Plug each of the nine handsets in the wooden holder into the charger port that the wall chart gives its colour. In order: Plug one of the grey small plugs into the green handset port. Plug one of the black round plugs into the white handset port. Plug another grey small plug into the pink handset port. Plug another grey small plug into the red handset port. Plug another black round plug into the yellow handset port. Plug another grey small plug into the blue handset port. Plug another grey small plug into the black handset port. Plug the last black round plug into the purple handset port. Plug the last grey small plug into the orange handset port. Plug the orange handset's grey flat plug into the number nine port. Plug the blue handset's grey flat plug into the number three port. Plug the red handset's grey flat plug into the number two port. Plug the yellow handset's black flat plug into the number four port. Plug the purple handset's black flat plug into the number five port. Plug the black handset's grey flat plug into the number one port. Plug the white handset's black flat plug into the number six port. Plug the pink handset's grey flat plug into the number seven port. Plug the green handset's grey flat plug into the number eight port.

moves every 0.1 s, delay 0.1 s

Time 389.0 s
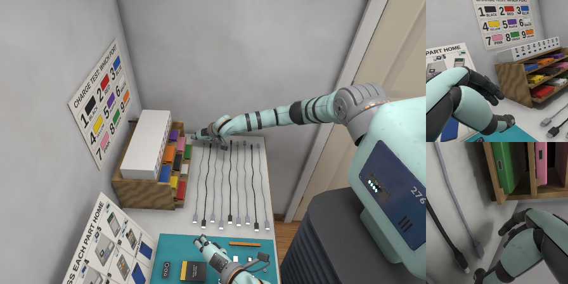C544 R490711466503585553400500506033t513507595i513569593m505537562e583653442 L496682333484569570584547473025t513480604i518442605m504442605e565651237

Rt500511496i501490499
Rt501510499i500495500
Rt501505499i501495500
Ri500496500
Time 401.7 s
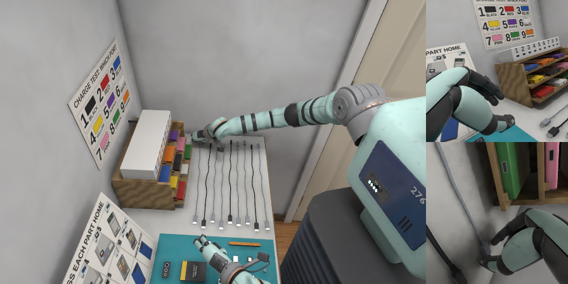C544 R486713466503585553400500505012t513522605i513556606m506537562e578654441 L496682333484569570584547473025t513480604i518442605m504442605e565651237

R501491500
R501493500
hold
Rt500501500
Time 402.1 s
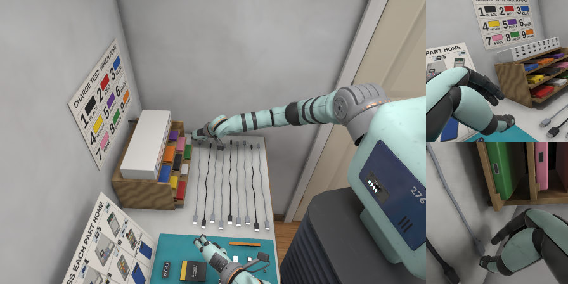C544 R486711467503585553400500505012t513522605i513557606m506537562e578653441 L496682333484569570584547473025t513480604i518442605m504442605e565651237

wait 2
Rt500497501i500505501
Rt499487501i499515501
Rt500476501i500524500
Rt500473499i500525498
Rt501478497i501519497
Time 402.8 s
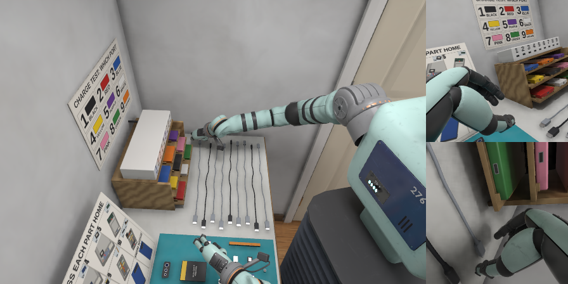C544 R486711467503585553400500505043t512502606i512579606m506537562e578653441 L496682333484569570584547473025t513480604i518442605m504442605e565651237

hold
Rt500494498
hold
hold
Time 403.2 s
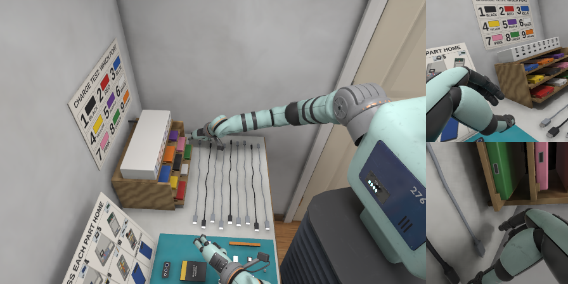C544 R486711467503585553400500505060t513490603i513589604m506537562e578653441 L496682333484569570584547473025t513480604i518442605m504442605e565651237

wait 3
Rt500509500i500495501
Rt500513496i500490498
Rt500516489i500489495
Rt500513488i500488488
Rt500511490i500489488
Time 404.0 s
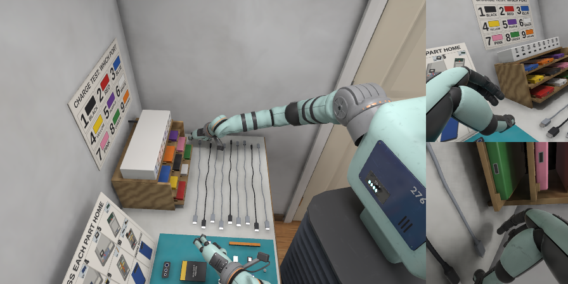C544 R486711467503585553400500505037t513507595i513575600m506537562e578653441 L496682333484569570584547473025t513480604i518442605m504442605e565651237

Rt501511495i500490492
Rt501510498i501490497
Rt501505499i501490499
Rt500502500i501495500
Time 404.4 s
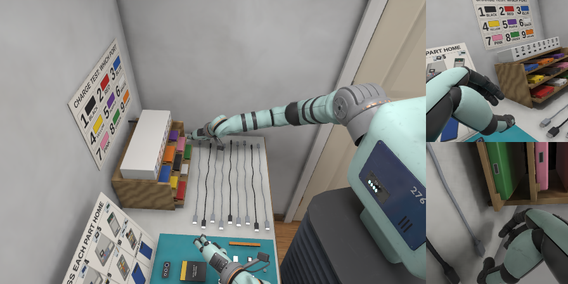C544 R486711467503585553400500505020t514517590i514562592m506537562e578653441 L496682333484569570584547473025t513480604i518442605m504442605e565651237

Ri501495500
hold
Rt500501500
Rt501504500i500499500
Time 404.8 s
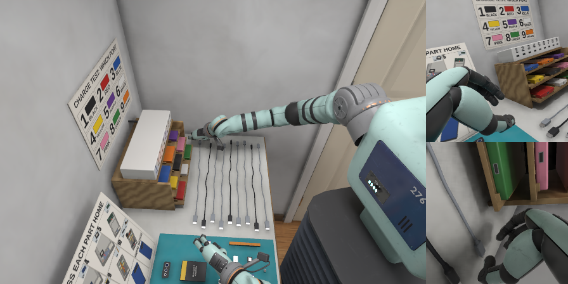C544 R486711467503585553400500505017t514518591i515557592m506537562e578653441 L496682333484569570584547473025t513480604i518442605m504442605e565651237

Rt500501499i500498499
Rt501501500i499500500
Ri500499500
Rt500502500i500498500m500499498
Rt500501500i500500499m500499500
Rt500501500i500501500
hold
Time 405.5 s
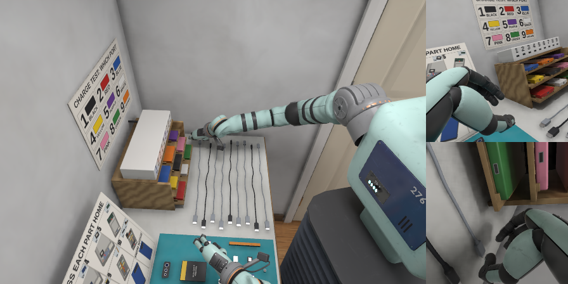C544 R486711467503585553400500505013t514521590i514557591m506536562e578653441 L496682333484569570584547473025t513480604i518442605m504442605e565651237

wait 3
R501499500
R500500500
R500500501500499500500
R500500501
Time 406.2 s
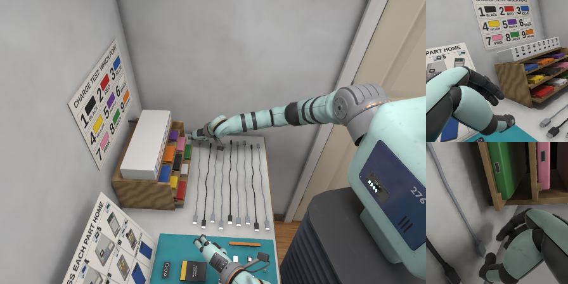C544 R485712467503585553400500505013t514521590i514557592m506536562e578653441 L496682333484569570584547473025t513480604i518442605m504442605e565651237

R501501501500499500500
R501501501
R500501501500499501500
R500502501
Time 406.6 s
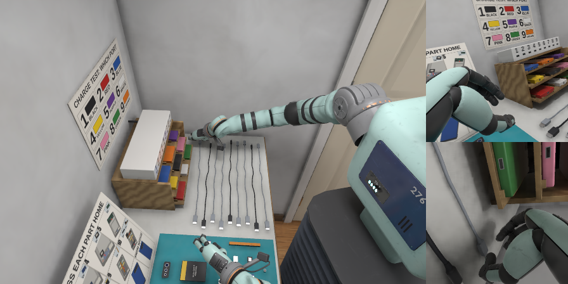C544 R485713468502585553400500504013t514521590i514557592m506536562e578653441 L496682333484569570584547473025t513480604i518442605m504442605e565651237

R501502501501499500500
R501501500501498500500
R501501500
R501502500500499500500
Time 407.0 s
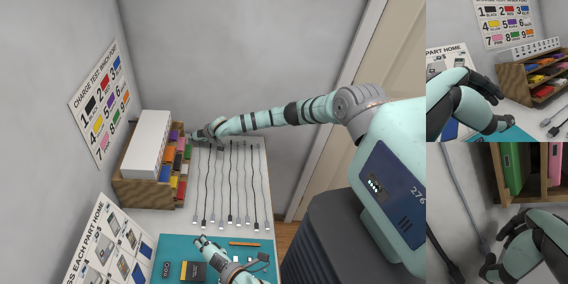C544 R485715468501585553400500502013t514521590i514557592m506536562e577653441 L496682333484569570584547473025t513480604i518442605m504442605e565651237

R501502499
R501501499
R501501499
R501502500
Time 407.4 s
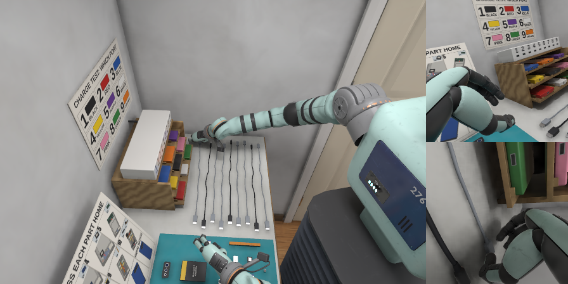C544 R485716468500585553400500501013t514521590i514557592m506536562e577654441 L496682333484569570584547473025t513480604i518442605m504442605e565651237

R501502500
R501501499
R501498499
hold
R501498500
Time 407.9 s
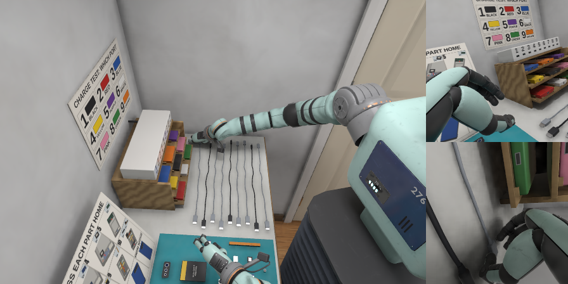C544 R485717468500585553400500501013t514521590i514557591m506536562e577654440 L496682333484569570584547473025t513480604i518442605m504442605e565651237

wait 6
R501499500
hold
R501500499
hold
hold
Rt500503500i500497500
R501499499t501505500i501495500
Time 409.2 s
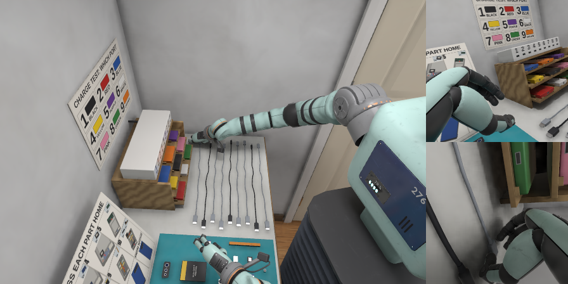C544 R485717468500585553400500501012t514521590i514557591m506536562e577654440 L496682333484569570584547473025t513480604i518442605m504442605e565651237

hold
Ri501495500
Rt500502500i500496500
Ri500496500
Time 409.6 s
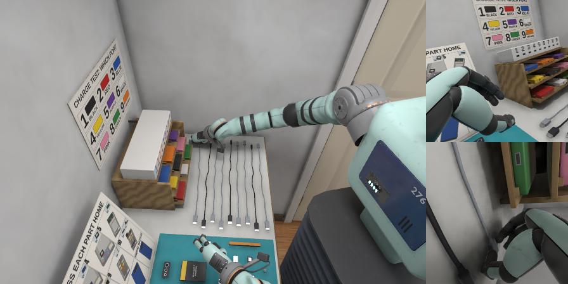C544 R485717468500585553400500501005t515526590i515551591m506536562e577654440 L496682333484569570584547473025t513480604i518442605m504442605e565651237

Rt500502500i500496500
Rt500502500i500496500
Rt500499500i500500501
Rt500501499i500498499m500500499
Rt501502498m500500497
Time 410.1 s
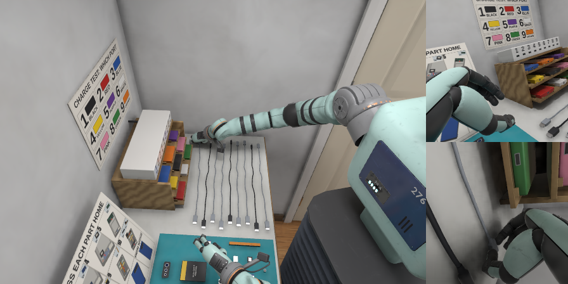C544 R485717468500585553400500501004t514526590i515549591m506536562e577654440 L496682333484569570584547473025t513480604i518442605m504442605e565651237

Rt501504498i501496498
Rm500500497
Rm500500497
hold
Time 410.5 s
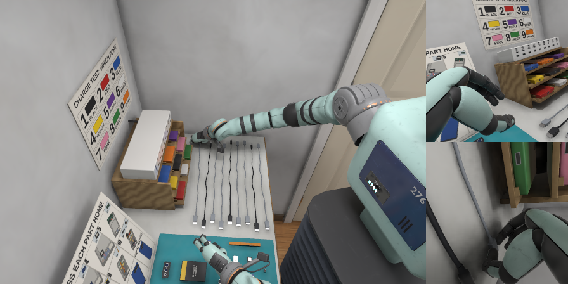C544 R485717468500585553400500501002t515527589i516549591m506536557e577654440 L496682333484569570584547473025t513480604i518442605m504442605e565651237

Ri500497499m500500497
hold
hold
R502497500
R502495500t500503500m500501499
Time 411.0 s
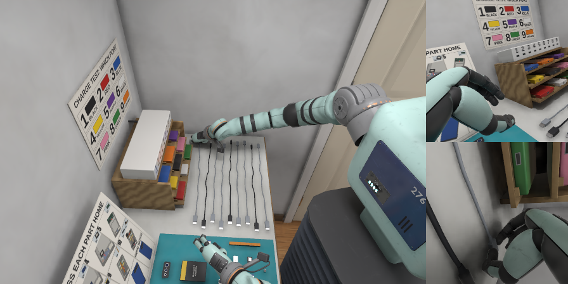C544 R485717468500585553400500501002t515528589i515549591m506536555e577654441 L496682333484569570584547473025t513480604i518442605m504442605e565651237

R501491500t500502500
R500490499t500501500i501498499m500501500
R501493499m500500501
R501496499m500500502
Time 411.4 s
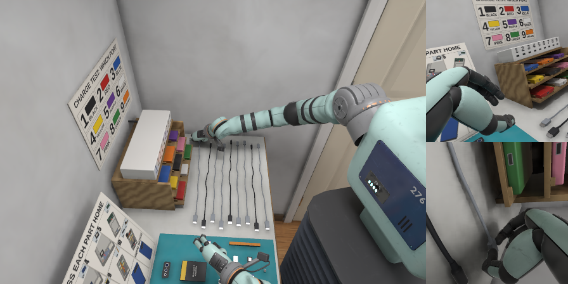C544 R485715468500585553400500501003t515527590i516549591m506537555e578653442 L496682333484569570584547473025t513480604i518442605m504442605e565651237

Ri500498499
hold
hold
hold
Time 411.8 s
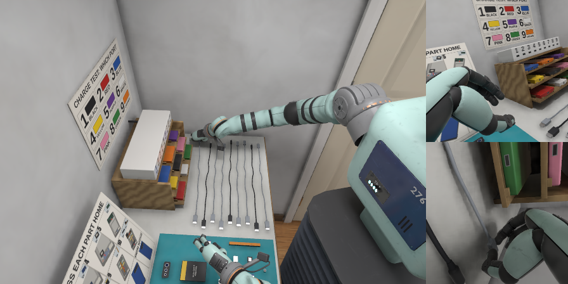C544 R485714468500585553400500501003t515527590i516549591m506537556e577653442 L496682333484569570584547473025t513480604i518442605m504442605e565651237

hold
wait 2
R501497498500499500500
R501496498500498500500
R502494497499497500500
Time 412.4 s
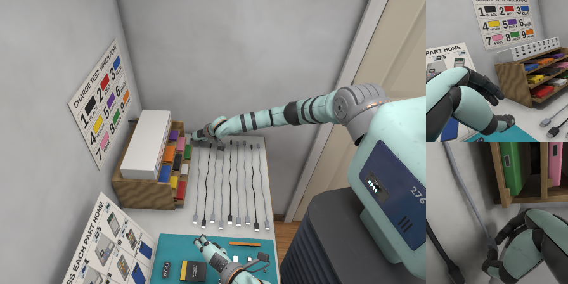C544 R485714468500585553400500500003t515527590i515549591m506537556e578653442 L496682333484569570584547473025t513480604i518442605m504442605e565651237

R503492495499495500500
R504489494500493499500
R505488492499492499500
R505490491499490499500
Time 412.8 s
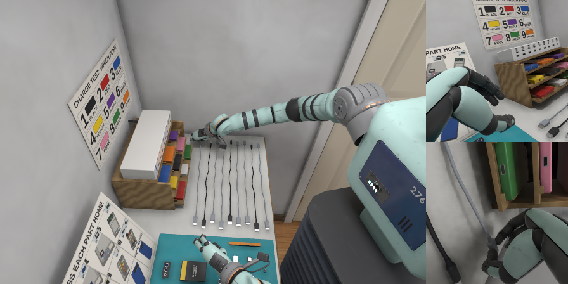C544 R486711466496585552400501491003t515527590i515548591m506537556e581649446 L496682333484569570584547473025t513480604i518442605m504442605e565651237

R505492490499488499500
R504493490500487500500
R504495490500486500500t500503499i500497499
R504496489500486500500t500502499
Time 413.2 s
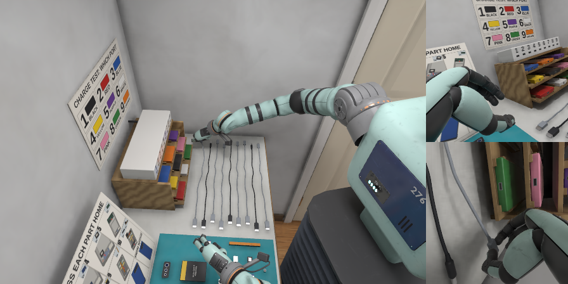C544 R487708462487585551404501473003t515527590i515548591m506537556e583643451 L496682333484569570584547473025t513480604i518442605m504442605e565651237

R504496490499486500500t500503499
R503496490499486500500
R503496490500486500500
R504496490500486500500
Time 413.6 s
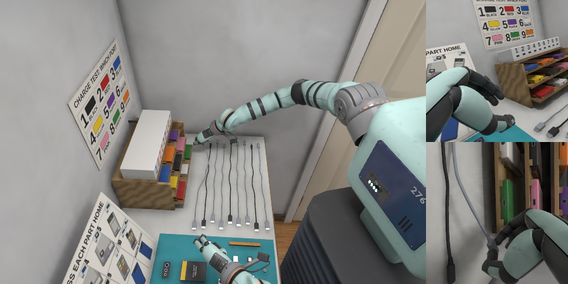C544 R488707457477585547411501454003t515527590i515548591m506537556e582635455 L496682333484569570584547473025t513480604i518442605m504442605e565651237

R504496490499486500500
R503497490499485500500
R502497490500485500500
R502497491500486500500t500503499
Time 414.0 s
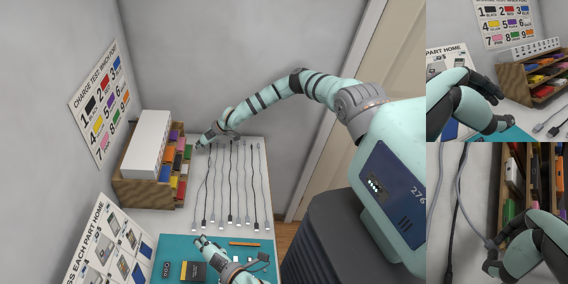C544 R488707453467585540424501435002t515528590i515548591m506537556e577624458 L496682333484569570584547473025t513480604i518442605m504442605e565651237

R502498491499486500500t500504499i500497499
R502498492500486499500m500500499
R502497493500487499500i501496499
R502497491500486500500m500500498
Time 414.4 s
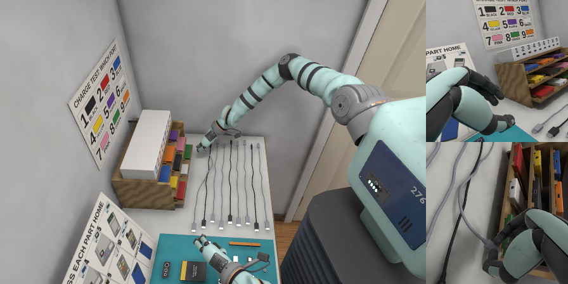C544 R488707449459585533439502421002t514528591i515548591m506537556e564611457 L496682333484569570584547473025t513480604i518442605m504442605e565651237

R502498490500486500500t501504498
R501498490500486499500t500503499i500497499
R499498490500486499500i500498499m500500501
R498499492500486500500m500500502
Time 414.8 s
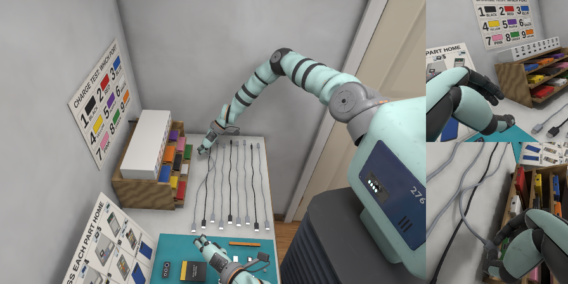C544 R487707445453585523457502410002t514528591i516547592m506537554e558609454 L496682333484569570584547473025t513480604i518442605m504442605e565651237

R498499493500486500500t501503498
R498499494500486499500
R497499495500487499500
R496499497500489500500
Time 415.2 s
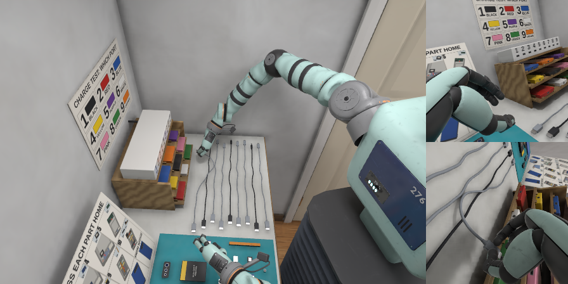C544 R486707442450586513478502403001t515528591i516547592m506537556e553610452 L496682333484569570584547473025t513480604i518442605m504442605e565651237

R495499498500492500500
R493499499500494500500
R493499500500495500500
R495498500
